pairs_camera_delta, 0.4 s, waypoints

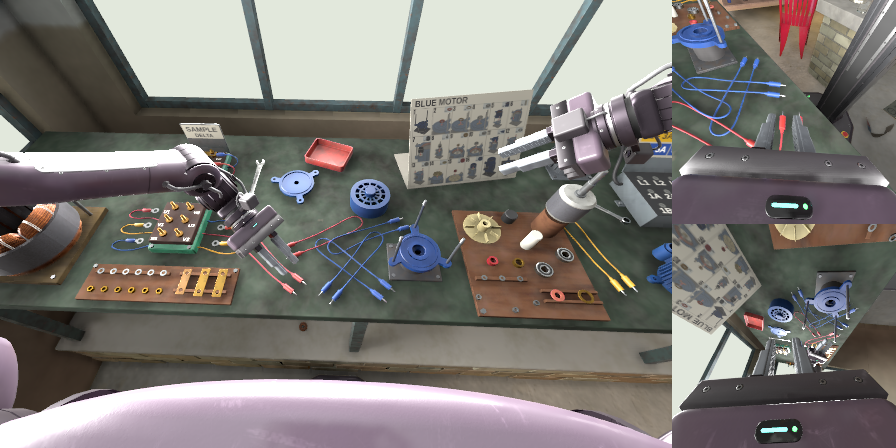R 300 -112 487, -60 18 78, -13 94 -32, 24. L -105 87 601, 66 74 16, -61 65 -45, 24. Base. Head 2 55. Camera 589, 0 -58 -82

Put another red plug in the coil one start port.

R: position x=+0 y=+0 z=+0 | L: position x=+12 y=+26 z=+23 rotation rx=-0.2 ry=-0.8 rz=+0.0 | head pan=+0.1 tilt=+0.0
